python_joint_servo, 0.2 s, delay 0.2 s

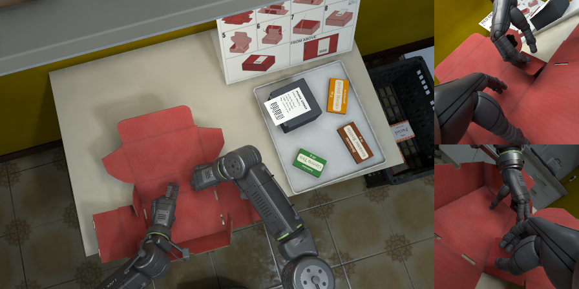R joints 81 15 -82 36 117 -76 -77, 639 -91 54, -1 0 -100, -2 100 0, 16, tips 13 25 104, 20 53 105, 5 53 105, -8 34 55, -18 33 50. L joints 58 26 -72 95 18 -57 56, 609 13 28, 30 -10 -95, -90 31 -32, 81, tips 12 10 103, 20 -89 104, 5 -90 105, -8 -34 56, -18 -33 50. Torso joints 601. Base. Camera 538 -101 1052, 20 -4 -98, -21 -98 0
right.servo_j([1.410, 0.262, -1.430, 0.620, 2.035, -1.322, -1.346])
right.gripper.move(0.016)
right.move_thumb(0.013, 0.025, 0.104)
right.move_index(0.020, 0.053, 0.105)
right.move_middle(0.005, 0.053, 0.105)
right.move_ring(-0.008, 0.034, 0.055)
right.move_little(-0.018, 0.033, 0.050)
left.servo_j([1.005, 0.460, -1.252, 1.665, 0.320, -0.996, 0.972])
left.gripper.move(0.081)
left.move_thumb(0.012, 0.010, 0.103)
left.move_index(0.020, -0.089, 0.104)
left.move_middle(0.005, -0.090, 0.105)
left.move_ring(-0.008, -0.034, 0.056)
left.move_little(-0.018, -0.033, 0.050)
torso.move(0.601)
base.move(0.000, 0.000, 0.000)

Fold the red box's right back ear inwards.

right.servo_j([1.410, 0.228, -1.427, 0.564, 2.034, -1.328, -1.368])
right.gripper.move(0.017)
right.move_index(0.020, 0.054, 0.106)
right.move_middle(0.005, 0.055, 0.105)
left.servo_j([0.983, 0.460, -1.254, 1.660, 0.275, -0.975, 0.995])
left.move_thumb(0.017, 0.011, 0.103)
left.move_ring(-0.009, -0.033, 0.056)
left.move_little(-0.018, -0.032, 0.049)
